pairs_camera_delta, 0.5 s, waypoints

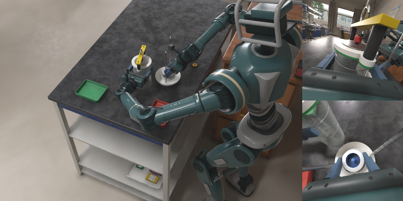R 88 -155 1920, -53 40 75, 32 -72 61, 61. L -45 -173 1863, 42 -70 57, 91 30 -30, 89. Base. Camera 1415, -3 -65 -76

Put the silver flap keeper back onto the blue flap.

R: position x=+4 y=-2 z=-4 rotation rx=+0.1 ry=+0.1 rz=+0.0 grip=+15 | L: position x=+0 y=-9 z=-11 grip=-9 | base forward=+0 left=+0 turn_left=+0.0
